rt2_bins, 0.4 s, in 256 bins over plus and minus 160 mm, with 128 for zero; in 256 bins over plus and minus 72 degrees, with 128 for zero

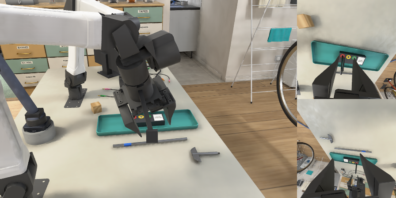R 380 -208 162, 21 41 -89, -94 -18 -30, 75. L 328 111 114, 7 -3 -100, 100 8 6, 40. Camera 334 -670 477, 6 89 -46, 100 -7 0

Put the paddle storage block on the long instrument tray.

0 128 128 128 128 128 128 1 94 154 165 110 103 131 119
